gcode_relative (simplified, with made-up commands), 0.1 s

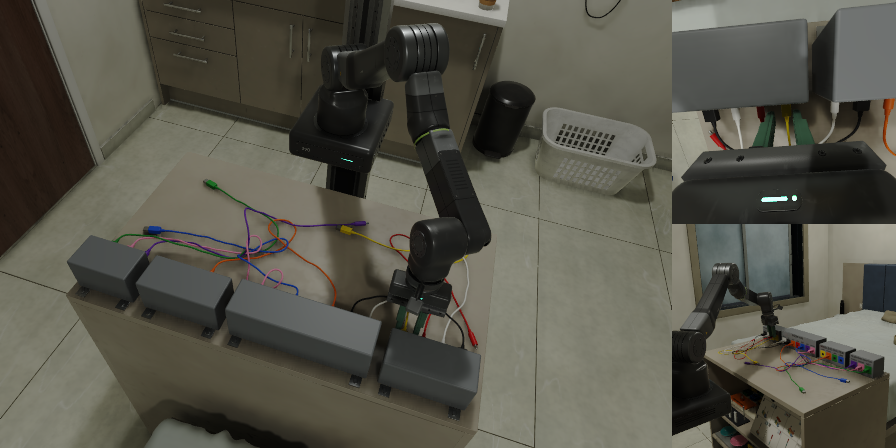R 701 337 912, 17 0 -98, 1 -100 0, 25. Base. Camera 1232 287 1739, -66 -15 -74, -30 95 7

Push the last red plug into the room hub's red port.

G91 G1 X-7.0 Y14.7 Z3.6 A-0.1 B0.1 C2.9 S24.7
